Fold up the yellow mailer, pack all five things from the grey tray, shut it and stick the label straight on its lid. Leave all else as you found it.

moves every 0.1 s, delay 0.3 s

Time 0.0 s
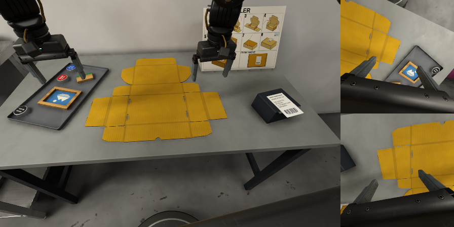C550 R537589368500600500402500480110e585507330 L416579352500600500402500480110e398499292 E488550

hold
R500498500 L500498500
R500494500e500494500 L500494500e500494500
R500488500e500488500 L500488500e500488500
R500481500e500481500 L500481500e500481500
R500476499e500477500 L500476499e500477500
R500471499e500473499 L500471500e501473499
R500470499e500473499 L500470500e502473499
R500474500e500476499 L500474500e501476500
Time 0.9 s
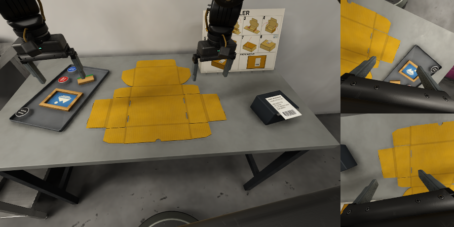C550 R538589368500600500402500480110e585507330 L415579352500600500402500480110e398499292 E488550

R500477500e500477500 L501477499e500478500
R500478500e500477500 L500478500e500477500
R500477500e500477500 L500477500e500476500
R500476500e500476500 L500475500e500476500
R500476500e500476500 L501475499e500476500
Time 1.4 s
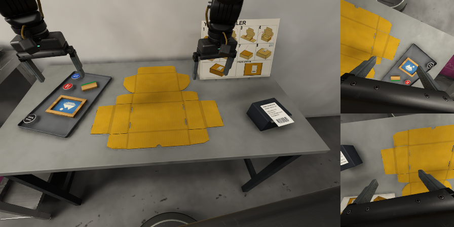C550 R538587368500600500402500480110e585506330 L416577352500600500402500480110e398498291 E488550

R500476500e500476500 L500476500e500476500
R500476500e500477500 L500477500e500477500
R500477500e500477500 L500477500e500477500
R500479499e500478500 L500479499e499478500
R500478499e500478500 L500478499e499478500
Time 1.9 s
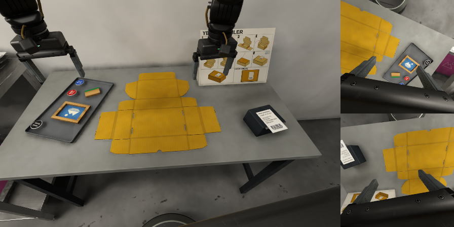C550 R538587368500600500402500480110e585506330 L416577352500600500402500480110e398498291 E488550

R500477500e500477500 L500477500e500477500
R500477500e500478500 L500477500e500477500
R500479500e500478501 L500479500e500478500
R500483500e500480502 L500483500e498480501
R500489500e500486502 L500489500e498486501
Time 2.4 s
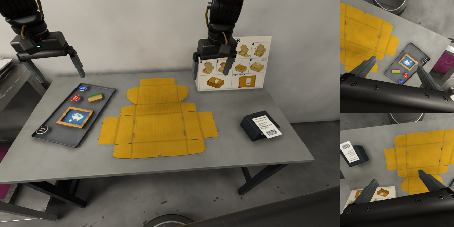C550 R538587368500600500402500480110e585506330 L416577351500600500402500480110e398498291 E488550

hold
hold
hold
R500498500
hold
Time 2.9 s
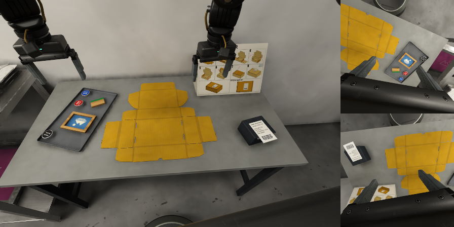C550 R537590368500600500402500479110e585507331 L416579352500600500402500480110e398499292 E488550

R500499499500500500460 L500499499500500500460
R501510496500489500460 L500512494499511500460
R504526490499473499460 L500532486498527501460
R506540485499460498460 L499549479497540501460
R506544483499456498467e505515506 L499554477497544501473e482524505
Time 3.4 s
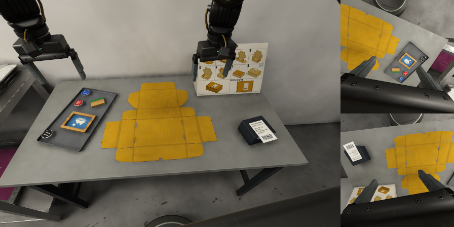C550 R537589368500600500402500480110e585507330 L416579352500600500402500480106e398499292 E488550

R506544482499455499500e504515506 L500554477496545500500e482528507
R506543482499455499500e503516506 L500553477497545500500e483532508
R506544482499455499500e504523508 L500554477497545499500e482537507
R506544483498455499500e505530509 L500553477497544499500e484537506
R505542483498455500500e505528508 L500551477497545499500e485538505
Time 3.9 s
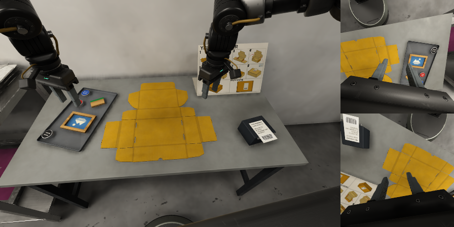C550 R540606361503600499431501428050e587513333 L415600343497600496408499538050e391508293 E488550

R506539483498454500500e504525507 L500548477498546499500e488534504
R506531482499454500500e507524505 L500539477498546498500e490524501
R506522482499454500500 L501528476498546497500e490518498
R506513482498454501500 L501515476498547497500e487514494
R506505482498453501500 L501506476499547497500e486508491
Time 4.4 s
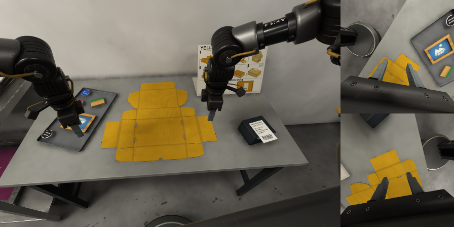C550 R543627353504600499500499400050e589526336 L416626331495600494460503592050e383526296 E488550

R506501481498452501500e513506497 L500502476499548497500e488498490
R505499482499452501500e515509497 L501500477500548497500
R506500482499453501500e514506496 L501499477500548497500e486502489
R506500482499452502500e511499496 L502499477500548497500e482508486
R506500482499452502500e511498495 L501500476500548496500e483507486
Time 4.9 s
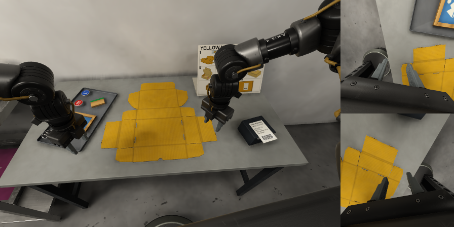C550 R546634344504600500572497430050e593531337 L416634320495600496538506592050e378531294 E488550

R505499481499452502500e511498495 L500500476501547496500
R504500485499464501500 L500500482501536497500
R503500492500481501500 L501500490501520499500
hold
R500500501
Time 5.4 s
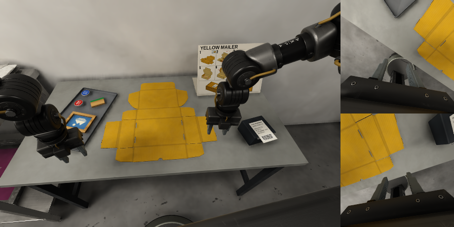C550 R548634336501600500600499503050e599532335 L416634309499600499593501537050e371532287 E488550

hold
hold
hold
hold
hold
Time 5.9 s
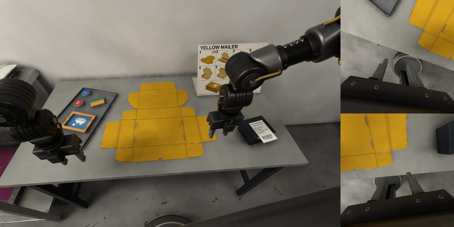C550 R549634334500600500598500520050e600531334 L416633306500600500598500520050e369532286 E488550

R500500500 B502500499
B511500495
B526500487
B541499480
B550499476
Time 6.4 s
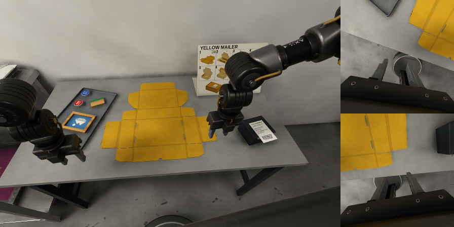C550 R549633334500600501598500520050e600532334 L416633307500600500598500520050e369532286 E488550

L500502506 B549499477
B538499482
B522500489
hold
hold
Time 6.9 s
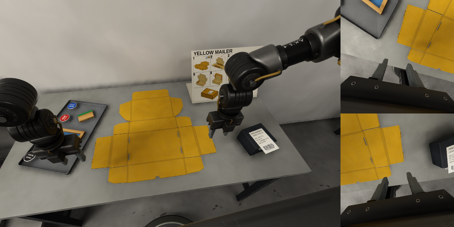C550 R549634333500600500598500520050e600531330 L417634306500600499598500520050e369532280 E488550

hold
hold
hold
hold
hold
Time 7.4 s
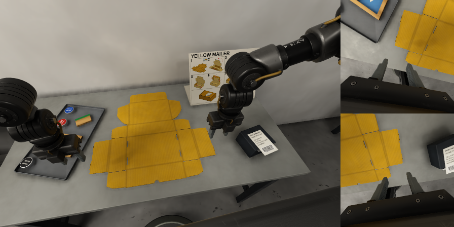C550 R549633334500600501598500520050e600532337 L416633307500600501598500520050e369532288 E488550

hold
hold
hold
R499503504 L500502505
R493511516 L504511519500500499500
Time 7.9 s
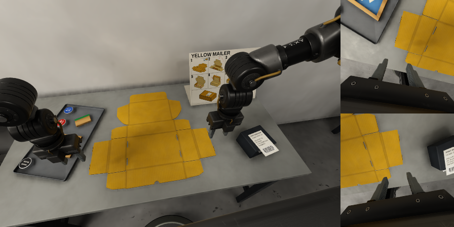C550 R549633334500600501598500520050e600532335 L416633307500600500598500520050e369532287 E488550

R487519527500501501500 L508519534500501498500
R482525535499501502500 L510525545
R481526538499501503500 L510526548500501498500
R482526538 L511526547501501498500
R482526537500501502500e476519509 L510526547501501498500e527519523
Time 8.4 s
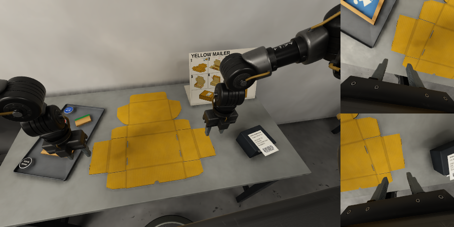C550 R546638340499600500598501519050e598534336 L418638315501600500598499519050e371535290 E488550

R482525536501501502500e475518508 L510526546501501498500
R482526537501501502500e474519508 L510526547501501498500
R482526538500501502500 L510526547501501498500
R482526538500501502500 L511525549501501498500
R482527537500501502500 L510527547501501498500
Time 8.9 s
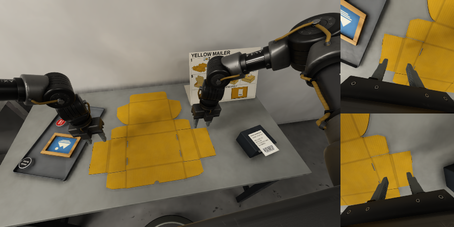C550 R537650358496600499598504518050e587543340 L423650338505600500598496518050e384544301 E488550

R483524535500501502500 L510524544
R489515523 L506516529502501499500
hold
R499500501 L500500502501500500500
hold
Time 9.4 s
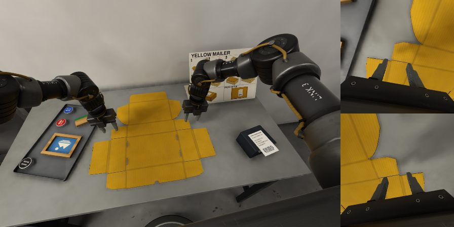C550 R528663376493600498598508516050e572556343 L428663359508600500598492516050e402558310 E488550

hold
hold
hold
hold
R501500500
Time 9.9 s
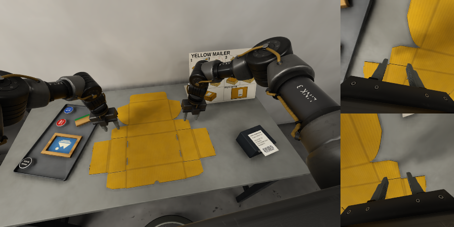C550 R528664377493600498598508516050e569558343 L428664361508600501598492516050e406560311 E488550

hold
R501501500
hold
hold
hold
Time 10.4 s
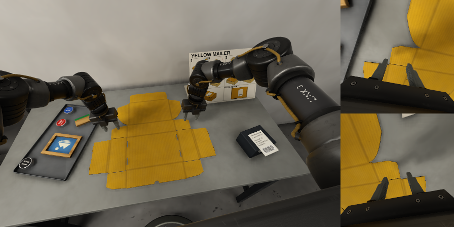C550 R528664377493600498598508516050e569558343 L428664361508600501598492516050e405560311 E488550

R496514499 L497514500
R492528499500501500500 L496528500e507526499
R490534498 L497535500e510533498
R490527500 L501527502
R489515499 L506515502
R489505497 L512505501
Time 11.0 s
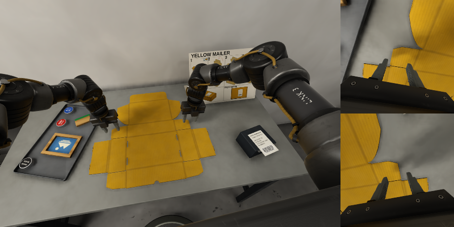C550 R526669377493600498598508516050e566562343 L427669361508600501598492516050e407564311 E488550

R489504497 L511503501
R492502498 L506501501
R493495499 L504494501
R492486499 L505485501
R490476499 L509475502
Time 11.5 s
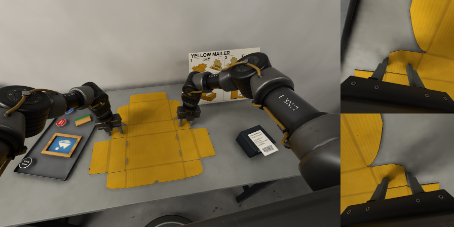C550 R522676377494600499599506515051e560568342 L430676362507600501598493516051e411571312 E488550

R486470496 L514470502
R479469495 L522469503
R472471495 L528472504
R465477494499499503500 L535477505500501497500
R462484494499499505500 L538485506500501495500
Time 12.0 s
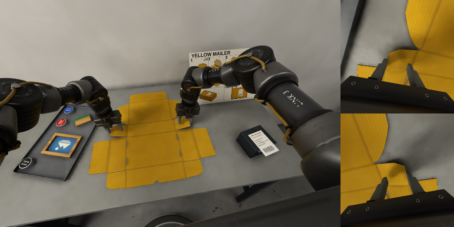C550 R520668376494600499599506515052e561562342 L431668362506600501598494516052e410565312 E488550

R463496494498499509500 L537496506501501491500
R467506495497500514500 L533506505502501487500
R468513495496500519500 L530513505502501482500
R469519495496499521500 L530518505502501478500
R468528495495499522500 L531527505502500477500
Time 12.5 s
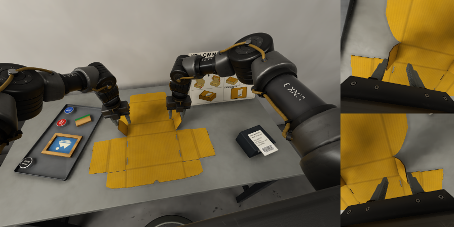C550 R507656376491600499598509515051e555556344 L444656366509600502598491516051e415558315 E488550

R471537496495500520500 L530536505502500479500
R471538498496501518500 L528537507502500482500
R478527497499500514500 L522528504502500487500
R488517495500500508500 L513517499502500492500
R495507497 L506507498
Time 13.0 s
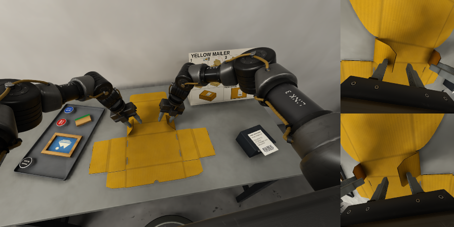C550 R492662372462592493591538514050e561566342 L460662366538592506591461514050e410568311 E488550

hold
hold
hold
hold
hold
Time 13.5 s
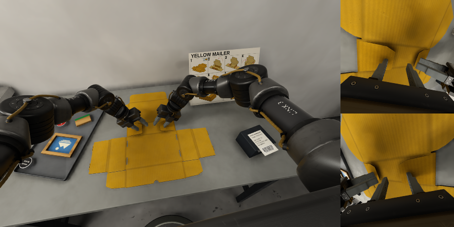C550 R487669372451587493586549513050e560575341 L465669368549587508586450513050e412577310 E488550

R500500500500500500500 L499500500500500501500
R507485501500500495500 L493485499499500506500
R516469502501500489500 L483468498498500511500
R527460505503500484500 L472459496497500516500
R536464502503500481500 L464464491497500519500
R544474493503500482500 L461475480497500518500e486461500
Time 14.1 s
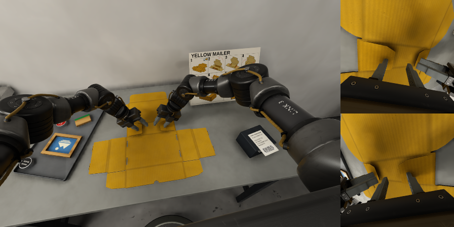C550 R487668371453588492587547513050e561573340 L465668367547588507587453513050e412575310 E488550

R550483483502500484500 L458484469497500516500e475468495
R551492472502500486500e528477501 L460493458497500514500
R548496465501499488500e528482499 L465497452498500512500
R542501458501499491500e528489498 L472502447498500509500
R536505454500500494500 L480506445499500506500
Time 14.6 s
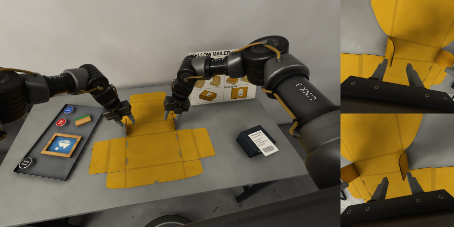C550 R505654369478598497596522515050e566556343 L448653360522598503596478515050e404557311 E488550

R529511449500500496500 L489511443499500503500
R524515446 L495515441
R519516446 L498515443
R519516445 L498516442
R519516444e513517496 L498517441
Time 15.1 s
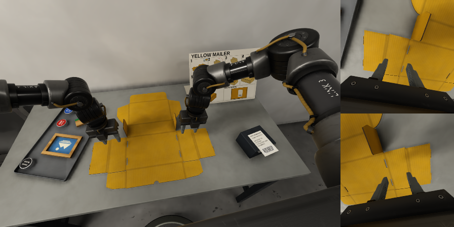C550 R524656349492600499599508515050e580553342 L436655335508600502598492515050e388554304 E488550

R518515448e509516497 L499515446e488514489
R512510466 L499510464e492509493
R505504485 L500504485
hold
hold
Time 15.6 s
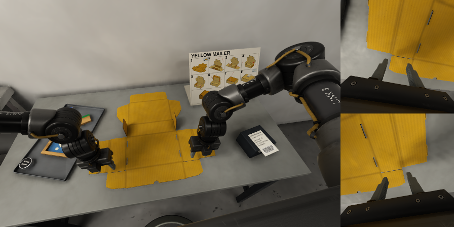C550 R533662323492600499598508515050e588560340 L435662307508600501598492515050e379561296 E488550

L500500500
R499508500 L500508500
R498523500 L501523500
R497533500 L501533501
R496532500 L503532502
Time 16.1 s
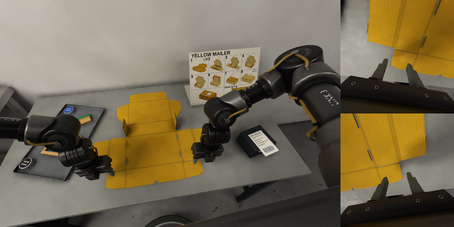C550 R535664319492600499599508515050e588561339 L435663303508600501598492516050e378562295 E488550

R492521499 L506521502
R489510498 L511510501
R488503498 L512502501
hold
R493498499 L506498501
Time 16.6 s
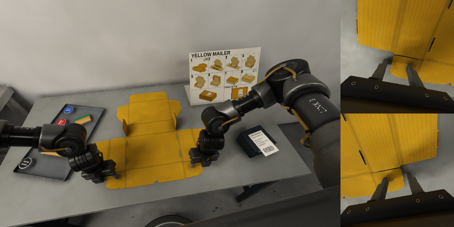C550 R533675319493600498599507515051e586571338 L436675304508600501598492516051e381571295 E488550

R493490500 L504490501
R492481499 L506480501
R489472498e494479505 L511472502e504478508
R483469497e487476506 L518469502e510477512
R476469496 L524470504
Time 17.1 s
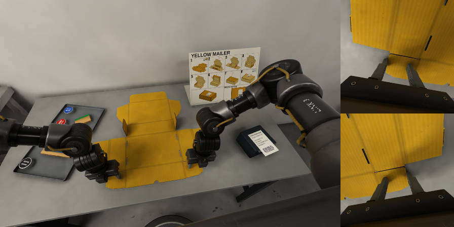C550 R531675319494600499599506515051e582571339 L439674304507600501599493516052e383571297 E488550

R469474496 L531474505
R463480495499500504500 L537480506
R462489495499500507500 L538489506501501493500
R465500495498500512500 L535500506502501488500
R467509495497500517500 L531509505502500482500
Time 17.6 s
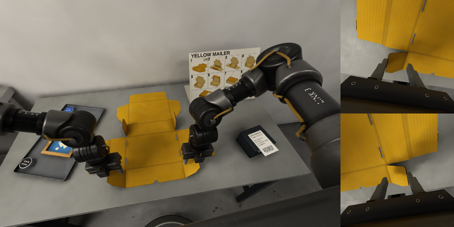C550 R524661318495600499599505515052e574560343 L445661306505600501599495516053e388561303 E488550

R468515495496500521500 L530515505502500479500
R468523495495500523500e537541490 L530522505502500477500
R468532495495500523500 L531531505503500477500
R474539497496500520500 L527539504503500480500
R474529498498501517500 L525529505503500484500e492539481
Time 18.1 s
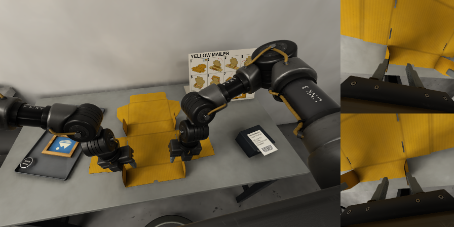C550 R508655317479598498596522515048e572561344 L460655310522598504596478515048e390562306 E488550

R484523496500501511500 L516523501502500490500e498527487
R492514497500500506500 L508513499e499514493
L503504500e499506496
Le499503498
L501502500500500499500
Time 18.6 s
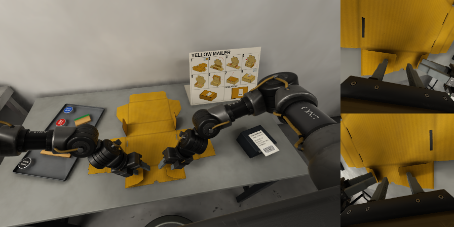C550 R496668313453588492587548513050e583581336 L473668310547588507587452514050e384581295 E488550

hold
hold
L501502501500500499500
R503493501500500498500 L497493500499500502500
R511476502501500492500 L489475499499500508500
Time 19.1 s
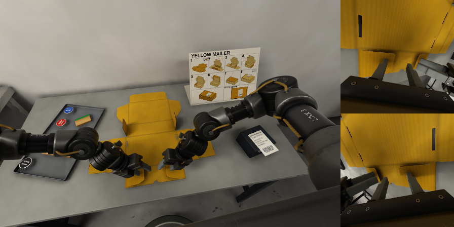C550 R495669314451587492586549513050e584582336 L474669310549587508586451513050e384582295 E488550

R521463504502500486500 L479462497498500514500e506454520
R531462505503500482500 L469462495497500518500e508447521
R538471513503500481500 L459471500497500519500e508450516
R542480526503500482500 L453481512497500517500
R543489538502500484500 L448489524497500515500
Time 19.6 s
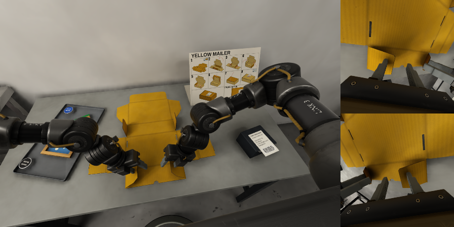C550 R501660314462592494591538514050e581573339 L468659309538592506591462514050e385573298 E488550

R543495545502500487500e512474499 L446495530497500513500
R542501545501500490500 L447501530498500511500
R544506542501500492500 L446506527499500508500
R546513537501500495500 L445513522500500505500
R547518534 L445517518e479503484
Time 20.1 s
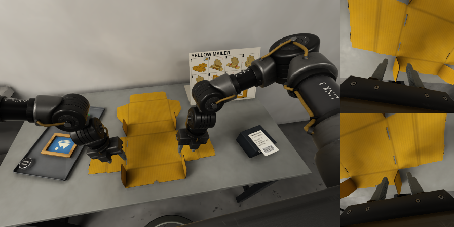C550 R520652329486599498598514515050e581555342 L445652317514599502598486515050e385555301 E488550

R547521532 L446521515
R548522531 L445522515
R538518524 L456518512
R521510513 L475510506
hold
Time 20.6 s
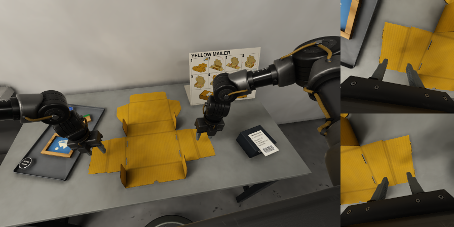C550 R542660347492600498599508515050e595555338 L419660327508600501599492515050e376555295 E488550

hold
hold
R500500500
hold
R499508500 L501508501
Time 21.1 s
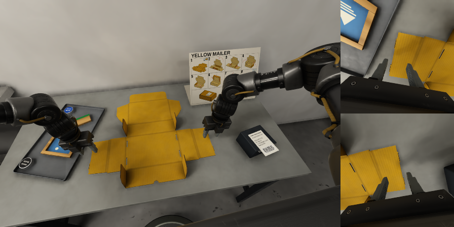C550 R550664351492600499599508515050e601557335 L410663330508600501599492515050e372558291 E488550

R497523500e490512503 L501523500
R496532499e485519504 L502533500
R495531500e488520502 L503532500
R494521499 L505521502
R493510498 L507510500
R492504498 L509503501
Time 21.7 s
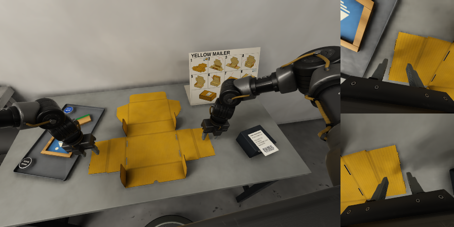C550 R549671351492600499599508515050e598561336 L410670330508600501599492515050e374563292 E488550

R489504498 L511503502
R489503498 L509503502
L508502502
R494500499 L506499501
R494494499 L505493501
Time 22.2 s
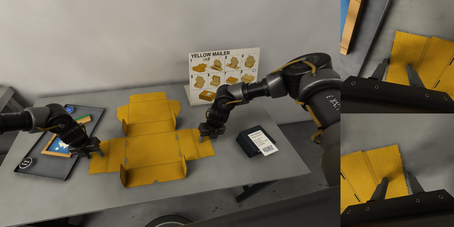C550 R547676352494600500599506515052e594565338 L412676330506600501599494515052e377567295 E488550

R494487499 L505486501
R492480498 L508480502
R488477497 L512477502
R484476498 L516477502
R479478497 L520478503
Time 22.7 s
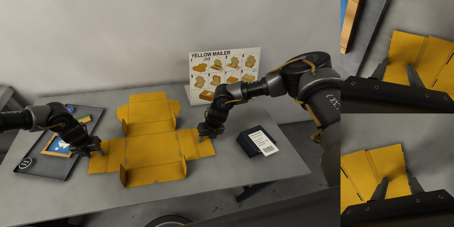C550 R546674351494600499599506515052e594564337 L414673330506600501599494515052e377565294 E488550

R474479497 L525479504
R468482496 L531482505e513489512
R464486495499499503507e477493507 L535487506
R475491497 L524492504
R499495500 L500494500
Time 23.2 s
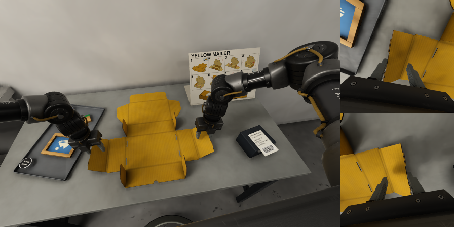C550 R541663350495600499599505515053e592557339 L418662331505600501599495516053e378559296 E488550

R524504505 L475504497
R538516507 L462515495
R535528504 L466528493
R522536501 L479535495
R503528500 L497528499
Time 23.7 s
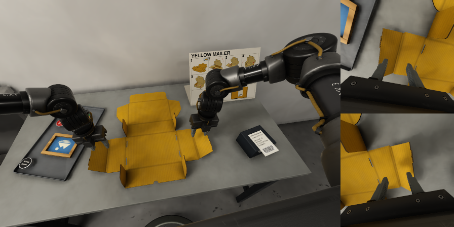C550 R537658349493600498599507515050e591554339 L423657332507600501599493515050e379555297 E488550

R489511499 L511512503
R480493498 L519494504
R478485496501500499500e482491507 L522485503500500501500
R474484495501500497500e471488510 L526484503499500504500
R475486496501500491500e458487512 L526486504498500509500
